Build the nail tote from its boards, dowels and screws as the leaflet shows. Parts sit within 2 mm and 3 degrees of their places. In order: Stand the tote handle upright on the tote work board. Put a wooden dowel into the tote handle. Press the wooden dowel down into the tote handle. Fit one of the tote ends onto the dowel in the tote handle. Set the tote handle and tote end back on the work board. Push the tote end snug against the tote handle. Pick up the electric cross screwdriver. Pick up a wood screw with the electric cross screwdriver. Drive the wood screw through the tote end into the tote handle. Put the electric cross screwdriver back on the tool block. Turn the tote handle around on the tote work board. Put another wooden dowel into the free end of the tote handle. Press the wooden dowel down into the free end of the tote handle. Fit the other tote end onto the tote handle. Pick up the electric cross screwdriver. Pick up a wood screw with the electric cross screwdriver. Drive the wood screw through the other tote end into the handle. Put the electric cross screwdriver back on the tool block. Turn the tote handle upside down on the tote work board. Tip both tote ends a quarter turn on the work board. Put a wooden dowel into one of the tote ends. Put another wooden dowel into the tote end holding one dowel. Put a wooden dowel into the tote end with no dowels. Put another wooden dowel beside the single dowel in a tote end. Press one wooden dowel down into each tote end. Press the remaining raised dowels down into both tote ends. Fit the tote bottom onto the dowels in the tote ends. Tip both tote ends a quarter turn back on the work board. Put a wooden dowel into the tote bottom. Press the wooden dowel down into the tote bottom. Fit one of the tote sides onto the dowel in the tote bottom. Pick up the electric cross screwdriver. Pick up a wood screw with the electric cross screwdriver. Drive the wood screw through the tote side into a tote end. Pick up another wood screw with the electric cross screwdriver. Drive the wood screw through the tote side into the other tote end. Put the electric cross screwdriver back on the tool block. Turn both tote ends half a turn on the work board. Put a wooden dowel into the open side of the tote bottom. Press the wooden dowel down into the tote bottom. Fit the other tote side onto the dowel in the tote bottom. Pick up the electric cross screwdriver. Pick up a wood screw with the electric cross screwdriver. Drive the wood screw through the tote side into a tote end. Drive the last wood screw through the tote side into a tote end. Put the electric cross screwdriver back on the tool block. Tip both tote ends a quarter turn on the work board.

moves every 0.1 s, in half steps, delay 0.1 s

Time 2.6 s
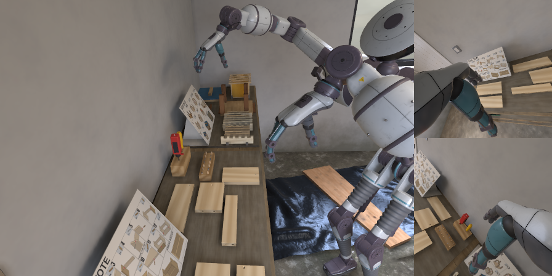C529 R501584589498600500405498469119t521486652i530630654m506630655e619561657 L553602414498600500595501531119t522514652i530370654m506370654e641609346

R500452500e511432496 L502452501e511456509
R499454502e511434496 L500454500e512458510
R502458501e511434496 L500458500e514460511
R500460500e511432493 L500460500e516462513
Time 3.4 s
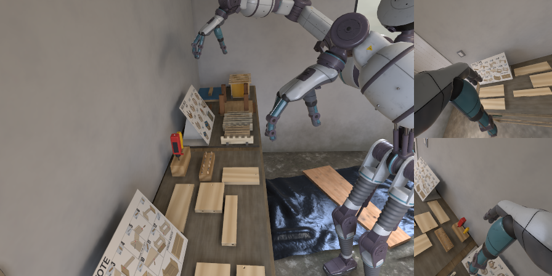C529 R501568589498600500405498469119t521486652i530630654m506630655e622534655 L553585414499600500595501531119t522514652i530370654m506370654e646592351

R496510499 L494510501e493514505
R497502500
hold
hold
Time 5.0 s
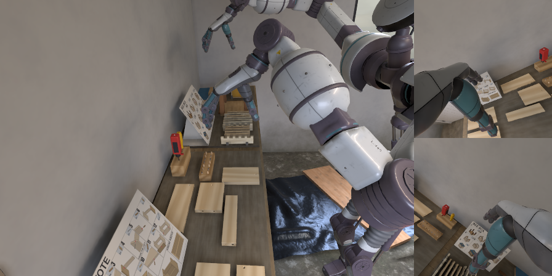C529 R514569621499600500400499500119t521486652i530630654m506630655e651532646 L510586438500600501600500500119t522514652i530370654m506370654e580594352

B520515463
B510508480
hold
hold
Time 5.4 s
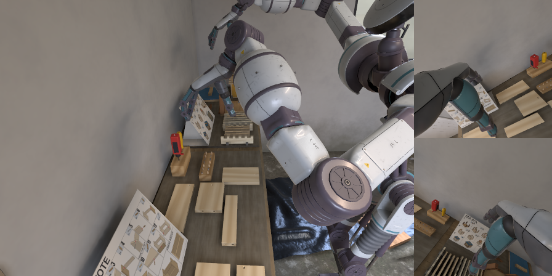C529 R521569632499600500401499512119t521486652i530630654m506630655e660532641 L495587451500600501599500489119t522514652i530370654m506370654e556594357

hold
hold
hold
hold
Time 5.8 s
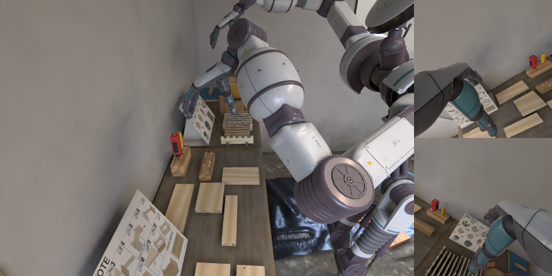C529 R523568632499600500401499512119t521486652i530630654m506630655e660532641 L498585451499600501599501489119t522514652i530370654m506370654e556593357

hold
hold
hold
hold
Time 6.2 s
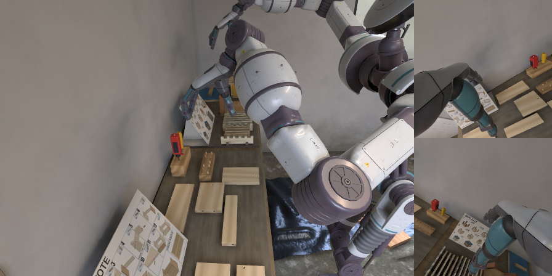C529 R521569632499600500401499512119t521486652i530630654m506630655e660532641 L496586451500600501599500489119t522514652i530370654m506370654e556594357

hold
R499502502
R502504507
R507508513500502500500
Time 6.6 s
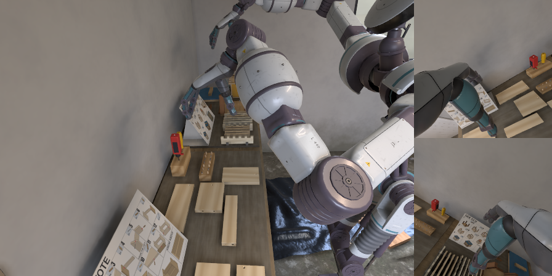C529 R522569632499600500401499512119t521486652i530630654m506630655e660532641 L497586451500600501599500489119t522514652i530370654m506370654e556594357

R512514520497504500500
R516520525497506500500
R517524529497506500500e520524511
R519530533497506500500e521528512
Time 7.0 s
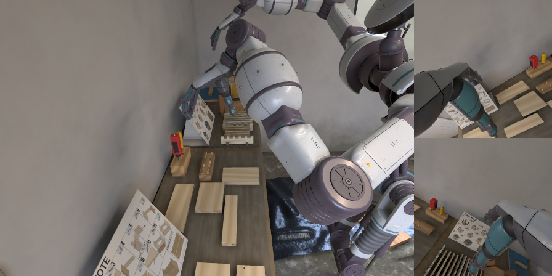C529 R524571635499600499401499514119t521486652i530630654m506630655e662536643 L497586451500600501599501489119t522514652i530370654m506370654e556594357

R521536535494508501500e524536514
R522544536494508501500e525546517
R524552537494508501500e523554519
R524560534493508499500e523558519
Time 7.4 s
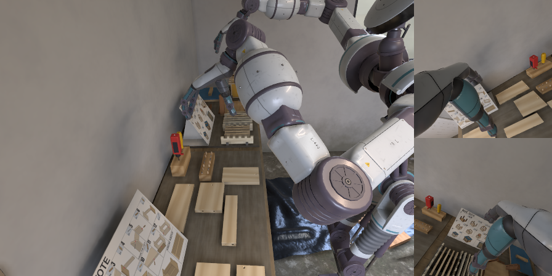C529 R528578642498600496402499519119t521486652i530630654m506630655e667543645 L497586451500600501599501489119t522514652i530370654m506370654e556594357

R521564532493508499500e519562518
R517570527493508499500e517566517
R513580518491506498500e512578517
R507582508490506500500e509578515
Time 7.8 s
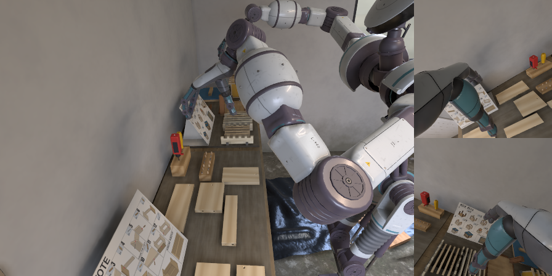C529 R532591648498600490403500524119t521486652i530630654m506630655e671556649 L497586451500600501599500489119t522514652i530370654m506370654e556594357

R501586498490504500500e503580513
R496590486491502498500e494586511
R489590476491500498500e488590508
R480592464490498500500e481590505
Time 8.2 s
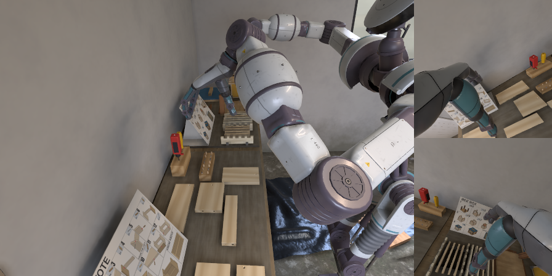C529 R533608648498599483404503527119t521486652i530630654m506630655e672573652 L497586451500600501599501489119t522514652i530370654m506370654e556594357

R472590449490496500500e472590500
R465588436493494499500e460590499
R456580421493492499500e453586495
R453582406494490498500e441588491
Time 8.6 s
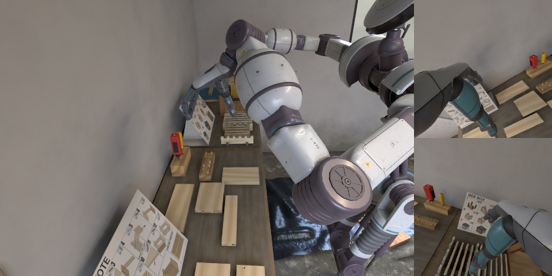C529 R528625640499597477403504525119t521486652i530630654m506630655e667590653 L497586451500600501599501489119t522514652i530370654m506370654e556594357

R453566406496490499500e440572488
R452560394497486500500e436566484
R451552389499486502500e430556482
R452540384502484501500e428550481
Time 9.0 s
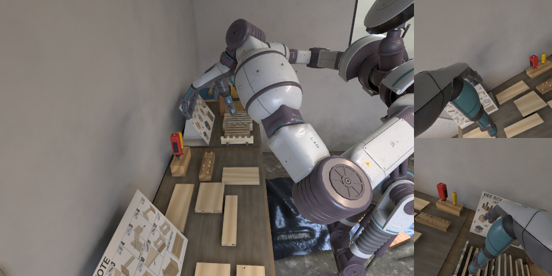C529 R518640620502597474402507517119t521486652i530630654m506630655e655606650 L497586451500600501599500489119t522514652i530370654m506370654e556594357

R455536384504484501500e425542478
R456528385504482501500e425534475
R461520386506482502500e425524475
R466518386509482502500e426520474
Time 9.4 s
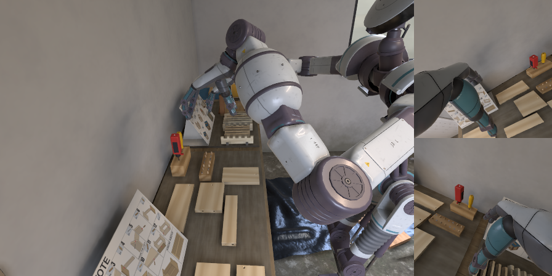C529 R509647597504597476400506506119t521486652i530630654m506630655e639615646 L497586451499600501599501489119t522514652i530370654m506370654e556593357

R469512388509482502500e426514474
R470500391509482505500e429506474
R475502397509484505500e432502473
R479502401509484505500e434500473
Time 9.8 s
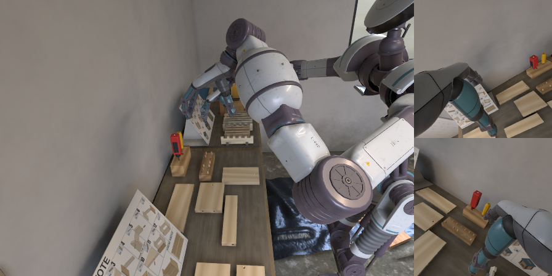C529 R502650575506598483400505494119t521486652i530630654m506630655e624617641 L497586451499600501599501489119t522514652i530370654m506370654e556593357

R480494410509486505500e439494474
R485494416509486505500e443492475
R489494424509486505500e448492476
R490494433509488505500e455490476
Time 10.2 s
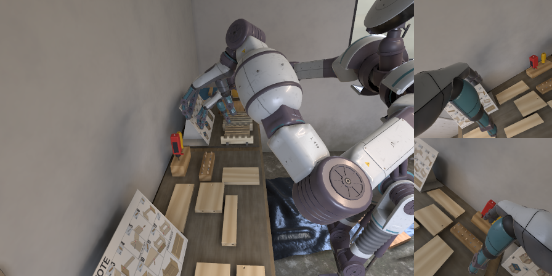C529 R498649556504599490401503484119t521486652i530630654m506630655e611617635 L497586451500600501599500489119t522514652i530370654m506370654e556594357

R492494440509490505500e459490477
R493492448506492505500e465488482
R497498456506492502500e471490485
R496496466505494504500e476492488
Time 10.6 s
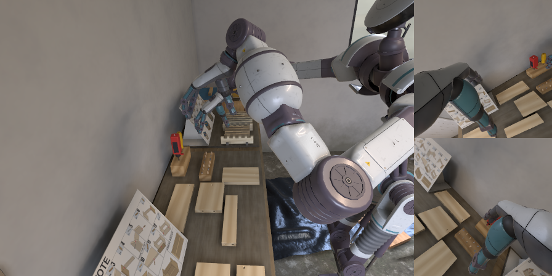C529 R496648544502600497403501477119t521486652i530630654m506630655e603615631 L497586451500600501599501489119t522514652i530370654m506370654e556593357

R496492473503494503500e482490491
R500500484502496501500
R499498492502498501500
R500496497
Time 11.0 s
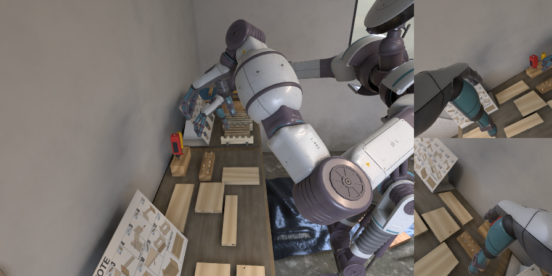C529 R495648539501600500404500473119t521486652i530630654m506630655e599613629 L497586451500600501599500489119t522514652i530370654m506370654e556594357

hold
hold
L501516498t500499500i500501500m500501500e510494485
L504538498t500496501i500504501m500504500e520490472
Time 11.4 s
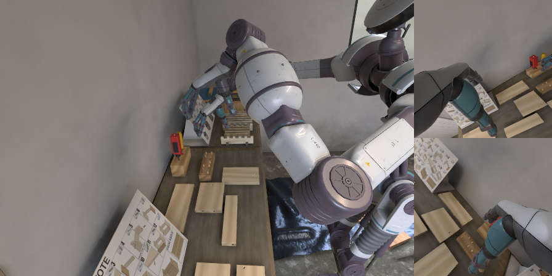C529 R495648538500600500404500473119t521486652i530630654m506630655e599613628 L497586451500600501599501489119t522514652i530370654m506370654e556594357

L507570495t500493501i500507501m500508500e528510466
L509590495t500491501i500509501m500510500e531534468
L511610496t500490500i500510500m500511500e534550471
L509616495t500489500i500510500m500511500
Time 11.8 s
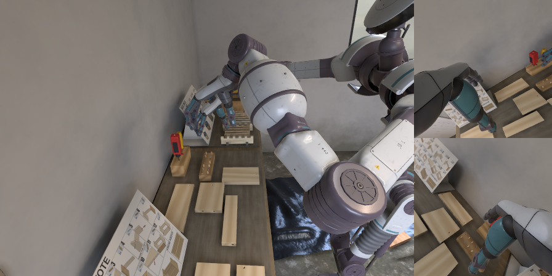C529 R495647538500600500404500473119t521486652i530630654m506630655e598613629 L498598451500600500599500489108t522507653i530378655m506377654e561595351

L511620496t499489500i500510500m500511500
L512622494t500498500i500499500m500501500
L512618494t500488500i500506500m500503500
L512618494t500498500i500500499e536542478
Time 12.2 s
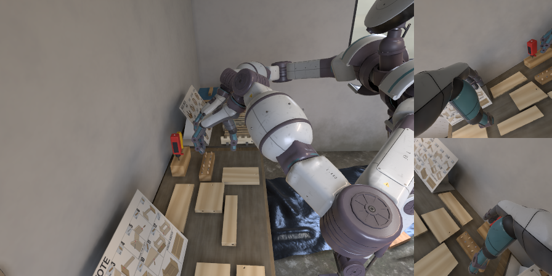C529 R495648538500600500404500473119t521486652i530630654m506630655e599613628 L500622450500600500599501489085t521495653i530389655m506389654e568606346

L511618496t500495500i500503500m500505500e535538479
L511618496500502500500i500503500m500505500
L511618496t500488500i500509501
L512620494t501473497i500518499m500507499
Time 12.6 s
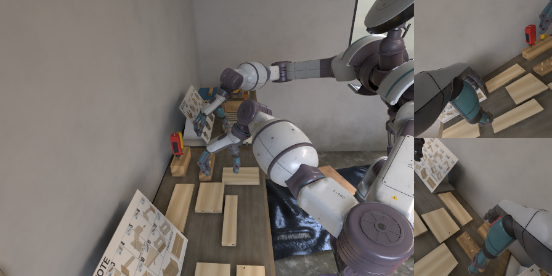C529 R495647538500600500404500473119t521486652i530630654m506630655e599613628 L502645449500600500599500489078t522490653i530391655m506392654e575615342

L512618494t500502500i500500499m500501500e530540491
L512618494t500509500i500496499e528536491
L511616496t499517501i500491500e527538496
L511616496
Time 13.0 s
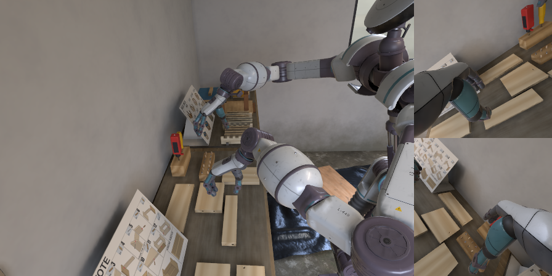C529 R495647538500600500404500473119t521486652i530630654m506630655e599613628 L504669448500600500599500488066t522483653i530397654m506395654e581623340

L508604496m500499500e527548504
L507592498
L503564500
L500538500500500500500
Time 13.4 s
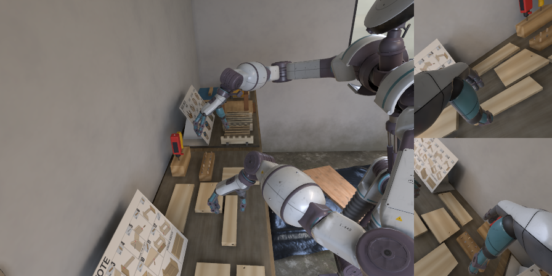C529 R495648538500600500404500473119t521486652i530630654m506630655e599613628 L506691447500600500599500488075t521490653i530394654m506394654e586632340

L500516500
hold
hold
L500500500
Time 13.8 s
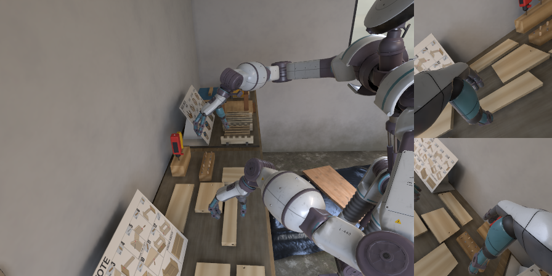C529 R495647538500600500404500473119t521486652i530630654m506630655e599613628 L506696447500600500599500488075t521490653i530394654m506394654e587634341

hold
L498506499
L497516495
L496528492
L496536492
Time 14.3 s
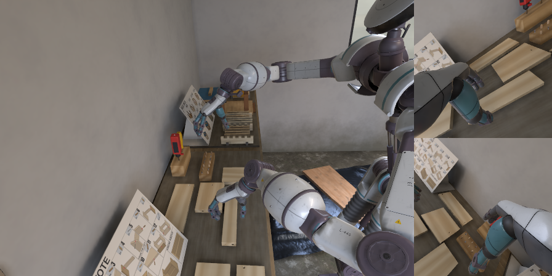C529 R495648538500600500404500473119t521486652i530630654m506630655e599613628 L506698446500600499599500488075t521490653i530394654m506394654e587635341

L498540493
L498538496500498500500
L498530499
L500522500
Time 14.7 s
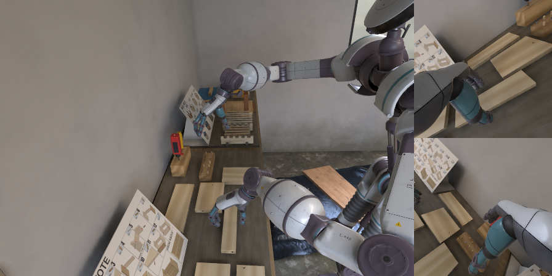C529 R495648538500600500404500473119t521486652i530630654m506630655e598613628 L505705445500600500599500489075t521490653i530394654m506394654e588637341

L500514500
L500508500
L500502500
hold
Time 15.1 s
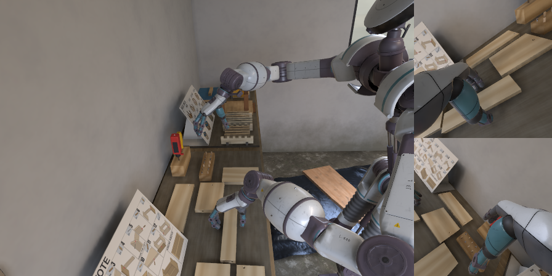C529 R495647538500600500404500473119t521486652i530630654m506630655e599613628 L505708445500600499599500489075t521490653i530394654m506394654e589639342

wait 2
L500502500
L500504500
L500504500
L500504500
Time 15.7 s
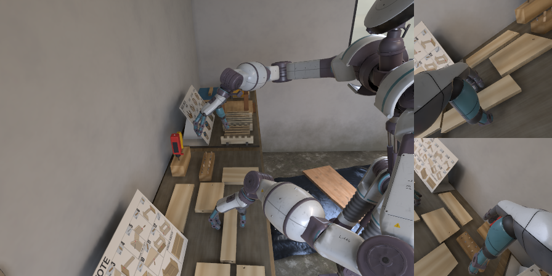C529 R495648538500600500404500473119t521486652i530630654m506630655e599613628 L505708445500600499599500489075t521490653i530394654m506394654e589639342

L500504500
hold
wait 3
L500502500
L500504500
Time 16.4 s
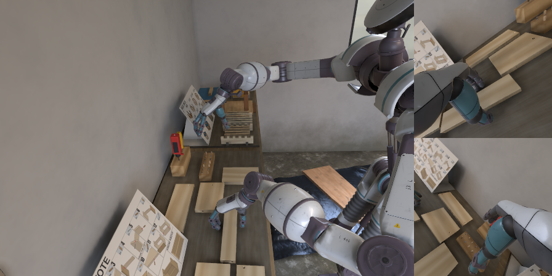C529 R495647538500600500404500473119t521486652i530630654m506630655e599613628 L505709445500600499599500489075t521490653i530394654m506394654e589639342

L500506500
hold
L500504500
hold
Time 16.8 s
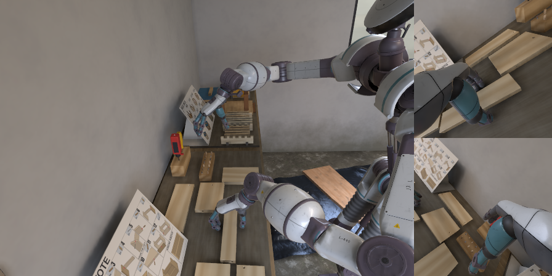C529 R495648538500600500404500473119t521486652i530630654m506630655e599613628 L505710445500600499599500489075t521490653i530394654m506394654e589639342

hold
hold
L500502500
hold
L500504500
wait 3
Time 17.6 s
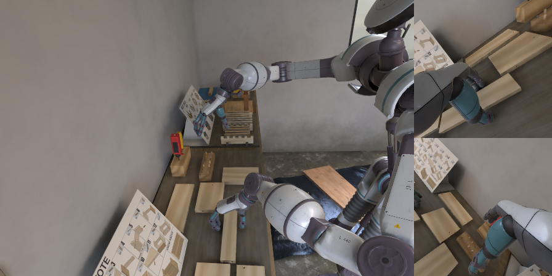C529 R495648538500600500404500473119t521486652i530630654m506630655e599613628 L505710445500600499599500489075t521490653i530394654m506394654e589640342

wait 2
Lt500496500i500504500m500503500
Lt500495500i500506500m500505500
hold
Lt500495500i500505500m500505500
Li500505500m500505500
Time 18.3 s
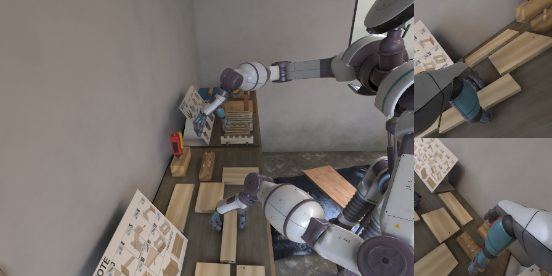C529 R495648538500600500404500473119t521486652i530630654m506630655e599613628 L505710445500600500599500489068t521487653i530398654m506398654e589640342

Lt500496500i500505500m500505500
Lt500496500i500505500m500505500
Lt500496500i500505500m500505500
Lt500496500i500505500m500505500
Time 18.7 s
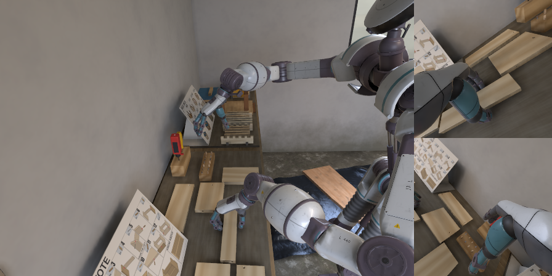C529 R495648538500600500404500473119t521486652i530630654m506630655e599613628 L505710445500600500599500489060t521484653i530402654m506404654e589640342

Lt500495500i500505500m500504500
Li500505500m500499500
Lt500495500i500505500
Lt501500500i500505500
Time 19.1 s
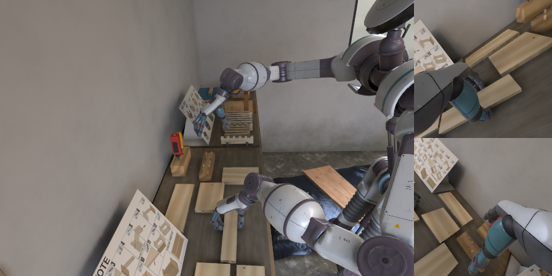C529 R495647538500600500404500473119t521486652i530630654m506630655e599613628 L505710445500600500599500489054t521481653i530406654m506407654e589640342

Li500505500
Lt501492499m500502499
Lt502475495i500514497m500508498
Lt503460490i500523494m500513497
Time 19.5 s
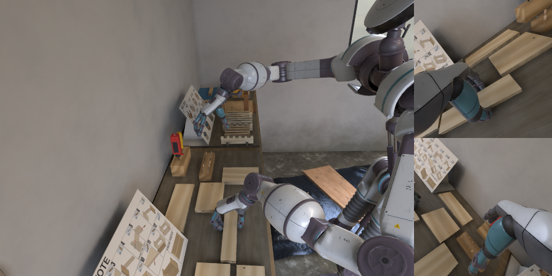C529 R495648538500600500404500473119t521486652i530630654m506630655e599613628 L505710445500600500599500489052t521480653i530408655m506406654e589640342

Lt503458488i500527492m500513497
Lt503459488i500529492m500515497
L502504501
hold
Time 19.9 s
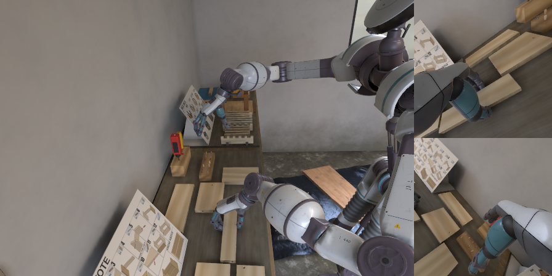C529 R495647538500600500404500473119t521486652i530630654m506630655e599613628 L505710445500600500599500489048t522477653i530408654m506408654e589640342

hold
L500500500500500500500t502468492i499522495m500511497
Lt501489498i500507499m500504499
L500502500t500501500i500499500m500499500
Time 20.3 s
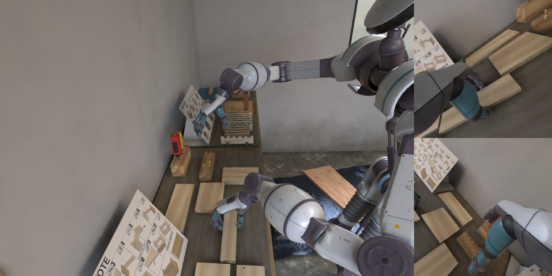C529 R495648538500600500404500473119t521486652i530630654m506630655e598613628 L505710445499600500599501489048t521477653i530408654m505408654e589640342

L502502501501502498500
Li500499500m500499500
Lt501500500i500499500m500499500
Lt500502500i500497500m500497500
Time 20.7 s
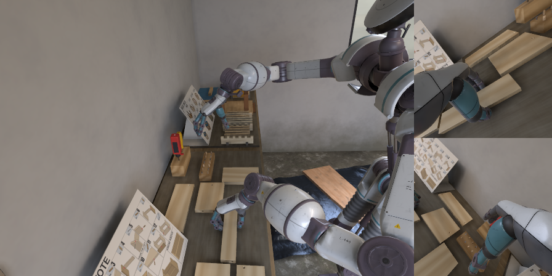C529 R495647538500600500404500473119t521486652i530630654m506630655e598613628 L505710445500600500599500489053t521480653i530406655m505406654e590640342

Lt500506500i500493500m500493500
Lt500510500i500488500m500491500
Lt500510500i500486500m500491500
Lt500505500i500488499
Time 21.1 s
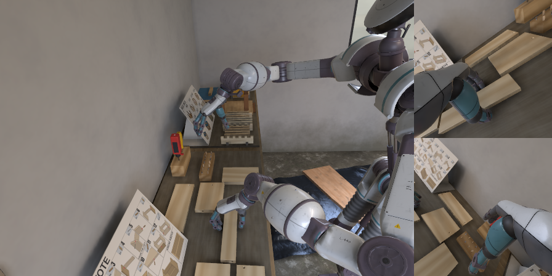C529 R495647538500600500404500473119t521486652i530630654m506630655e599613628 L505710445500600500599500488068t521487653i530398655m505399654e590640342

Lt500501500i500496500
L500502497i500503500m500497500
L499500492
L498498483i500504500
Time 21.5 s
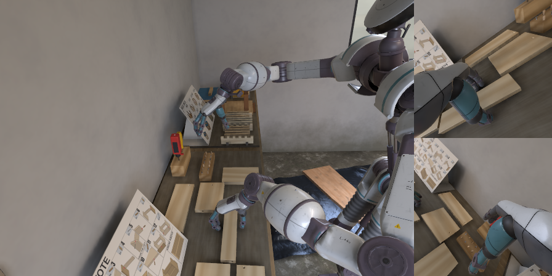C529 R495647538500600500404500473119t521486652i530630654m506630655e599613628 L505710445500600500599500488075t521489653i530392654m506395654e590640342

L495496468
L495496455m500501500
L494498447m500502500
L495500445
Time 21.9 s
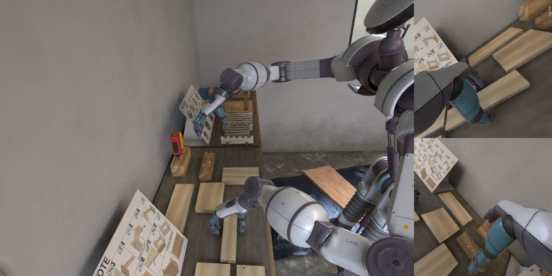C529 R495647538500600500404500473119t521486652i530630654m506630655e598613628 L504709438500600500599500488074t521489653i530395654m506393654e592637339

L493500448
L494502454
L495506471
L498508483
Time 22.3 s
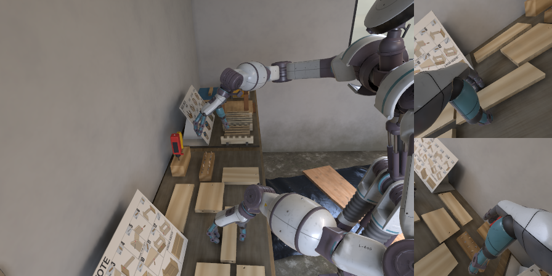C529 R495647538500600500404500473119t521486652i530630654m506630655e599613628 L503709428500600500599500488074t521489653i530395654m506395654e596632333

hold
hold
hold
Lt500496500i500504500m500503500
Lt500495500i500506500m500505500
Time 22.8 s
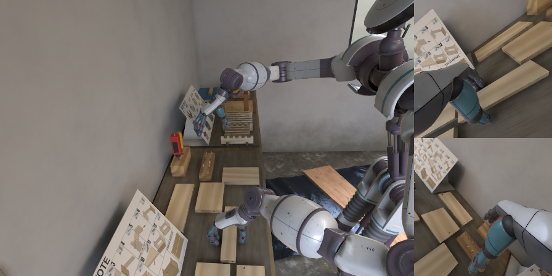C529 R495647538500600500404500473119t521486652i530630654m506630655e599613628 L503710427500600500599500488074t521489653i530395654m506395654e597632332

hold
Lt500495500i500505500m500505500
Lt500495500i500505500m500505500
Li500505500
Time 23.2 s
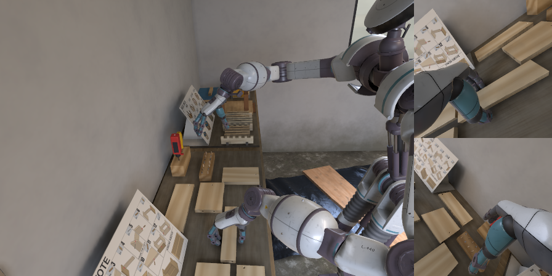C529 R495647538500600500404500473119t521486652i530630654m506630655e599613628 L503710427500600500599500488065t521486653i530400654m506400654e597632332

Lt500496500i500505500m500505500
Lt500496500i500505500m500504500
Lt500496500i500505500m500504500
Lt500496500i500505500m500499500
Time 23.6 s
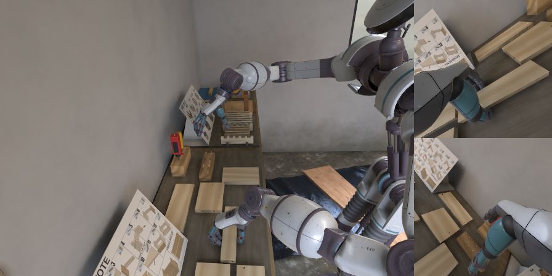C529 R495648538500600500404500473119t521486652i530630654m506630655e599613628 L503710427500600500599500488056t521482653i530404654m506406654e597632332

Lt500495500i500505500
Lt500499500i500505500
Lt501486498i500509498m500506499
Lt502470494i500518496m500511498
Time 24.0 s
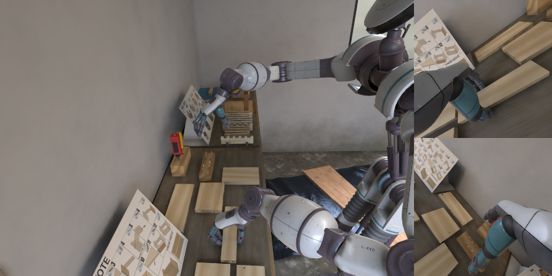C529 R495647538500600500404500473119t521486652i530630654m506630655e599613628 L503710427500600500599500488053t521480653i530407655m506405654e597632332

Lt504457488i499526493m500515496
hold
Lt504458487i499528492m501514496
hold
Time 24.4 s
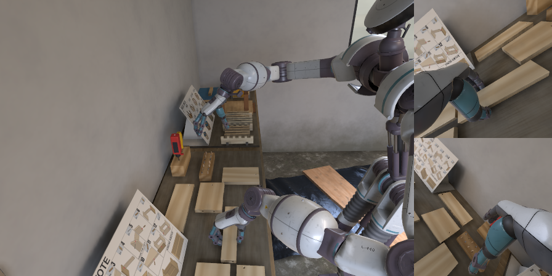C529 R495647538500600500404500473119t521486652i530630654m506630655e599613628 L503710427500600500599500488048t521477653i529409654m505408654e597632332

hold
hold
L500492500
L500480500e494486498
